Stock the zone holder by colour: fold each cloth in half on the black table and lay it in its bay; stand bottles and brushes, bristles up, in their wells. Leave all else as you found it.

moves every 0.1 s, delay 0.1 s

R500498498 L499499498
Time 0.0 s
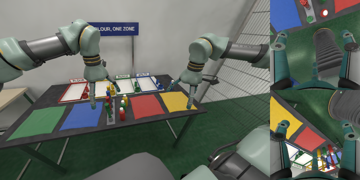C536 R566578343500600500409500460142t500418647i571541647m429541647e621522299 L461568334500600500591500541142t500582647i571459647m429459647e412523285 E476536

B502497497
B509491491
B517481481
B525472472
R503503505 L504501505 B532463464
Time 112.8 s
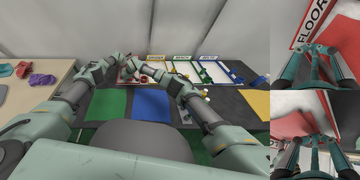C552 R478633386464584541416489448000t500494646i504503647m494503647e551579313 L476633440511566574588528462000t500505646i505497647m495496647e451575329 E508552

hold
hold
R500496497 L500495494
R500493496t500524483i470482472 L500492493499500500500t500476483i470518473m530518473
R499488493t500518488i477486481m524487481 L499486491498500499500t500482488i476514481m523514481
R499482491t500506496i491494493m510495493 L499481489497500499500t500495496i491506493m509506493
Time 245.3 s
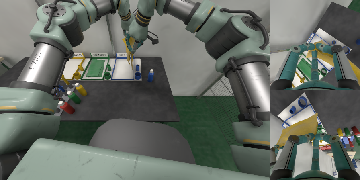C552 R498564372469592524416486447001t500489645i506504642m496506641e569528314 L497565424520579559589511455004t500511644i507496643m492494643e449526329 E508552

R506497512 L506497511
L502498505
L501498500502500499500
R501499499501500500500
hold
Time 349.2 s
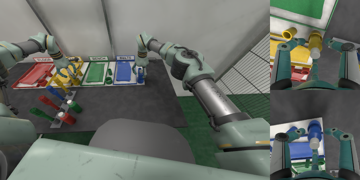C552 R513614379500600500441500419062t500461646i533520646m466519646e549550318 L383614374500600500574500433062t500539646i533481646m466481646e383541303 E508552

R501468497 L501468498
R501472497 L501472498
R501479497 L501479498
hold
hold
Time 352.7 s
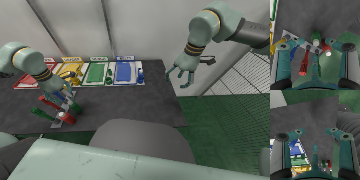C552 R555581327500600500441500419062t500461646i533520646m466519646e616531293 L409603316500600500591500459065t500540646i535480646m465480646e360548264 E508552

R503499496
hold
L501499499
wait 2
R501499499
R501499500
R500499501
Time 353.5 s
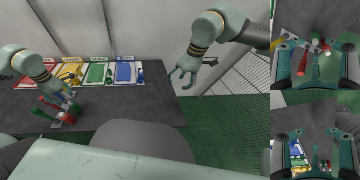C552 R555581326500600500441500419062t500461646i533520646m466519646e617531293 L408603315500600500591500459065t500540646i535480646m465480646e360549264 E508552

hold
hold
R501499499
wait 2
L500502498
L500506498
L500510497
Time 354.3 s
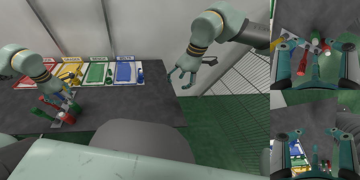C552 R555581327500600500441500419062t500461646i533520646m466519646e617531293 L408604315500600500591500459065t500540646i535480646m465480646e360549264 E508552

L500513497
L500516498
L501518498i499500500m501500500
L501521499t500496499i495503499m505503499
L501523499t500499500i498500500m501501500
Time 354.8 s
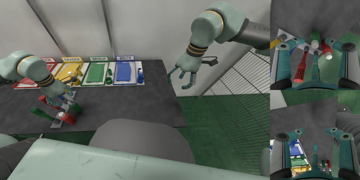C552 R555581327500600500441500419062t500461646i533520646m466519646e617531293 L408610315500600500591500459065t500540646i535480646m465480646e360550263 E508552

L500524499t500496500i495502500m505503500
L500523499t500501501i501499501m499499501
L500520498t500500501
L501516498
L501510498i501500500
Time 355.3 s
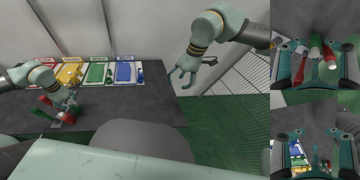C552 R555581327500600500441500419062t500461646i533520646m466519646e617531293 L408620315500600500591500459060t500538647i533481647m467481647e360551264 E508552

hold
hold
Lt500495500i496502500m504502500
Lt500494500m505503500
Lt500494500i496503500
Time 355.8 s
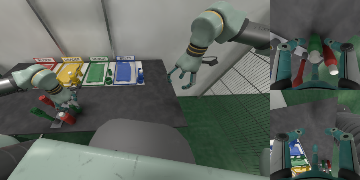C552 R555581327500600500441500419062t500461646i533520646m466519646e617531293 L408622315500600500591500459057t500536647i532482647m468482647e360551264 E508552

Lt500494500i496503500m505503500
Lt500494500i496503500m505503500
Lt500494500i496502500m505503500
Lt500494500i495502500m505503500
Lt500494500i496502500m505503500
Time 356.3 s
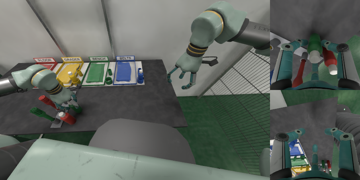C552 R555581327500600500441500419062t500461646i533520646m466519646e617531293 L408622315500600500591500459041t500527647i526485647m475486647e360551264 E508552

Lt500500499i496502500m501500500
Lt500494497i494503497m507504497
Lt500489495i488507495m513508494
Lt500486495i486508494m516509493
L501498499t500489497i489507496m512508495
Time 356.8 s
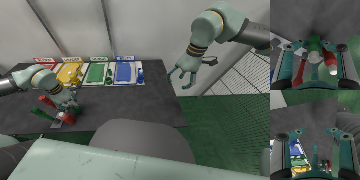C552 R555581327500600500441500419062t500461646i533520646m466519646e617531293 L408622315500600500591500459037t500525646i524486646m477486647e360551264 E508552

hold
hold
Lt500490496i489507495
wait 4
L500498500
hold
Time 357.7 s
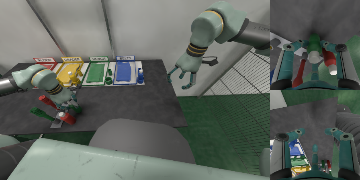C552 R555581327500600500441500419062t500461646i533520646m466519646e617531293 L408622315500600500591500459036t500524647i524486646m477486647e360551264 E508552

hold
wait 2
L501494499
L502490499
L502485500
L503483500
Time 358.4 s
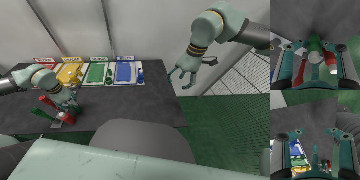C552 R555581327500600500441500419062t500461646i533520646m466519646e617531293 L408621315500600500591500459036t500524647i524486646m477486647e360551264 E508552

L503481500
L504481501t500489496i487507495m514509494
L506481505t500488495i485508494m515510493
L509482510t500486494i484508493m517511492
L514482518
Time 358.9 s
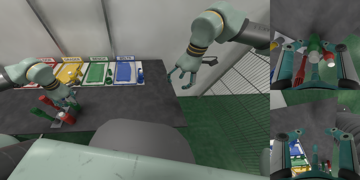C552 R555581327500600500441500419062t500461646i533520646m466519646e617531293 L409614316500600500591500459036t500524647i523487646m477486647e361549266 E508552

L519482524
L523482531i484509493
L527482536
L529483540
L530485541
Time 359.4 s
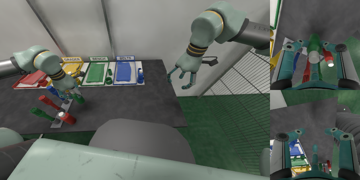C552 R555581327500600500441500419062t500461646i533520646m466519646e617531293 L417608328500600500591500459036t500524647i523486646m477486647e367541281 E508552

L529489541
L528491540
L526495538
L526497537
L525499538
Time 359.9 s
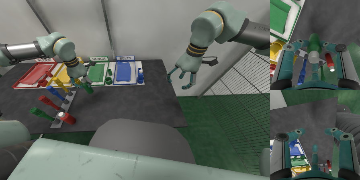C552 R555581326500600500441500419062t500461646i533520646m466519646e617531293 L428604344500600500591500459036t500524647i523486646m477486647e378537298 E508552

L526501539e534495536
L526502540e537495536
L526502541
L525503539
L524503538
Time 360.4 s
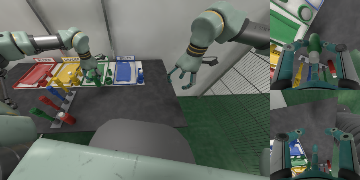C552 R555581326500600500441500419062t500461646i533520646m466519646e617531292 L438606361500600500591500459036t500524647i523486646m477486647e391535311 E508552

L522504535
L520504531
L517503526
L514502520
L509501513
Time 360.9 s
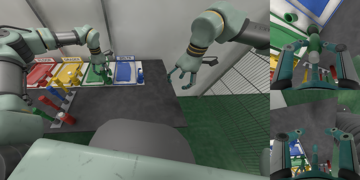C552 R555581326500600500441500419062t500461646i533520646m466519646e617531292 L445608373500600500591500460036t500524647i523486646m477486647e402536318 E508552

hold
hold
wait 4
L499499498
hold
hold
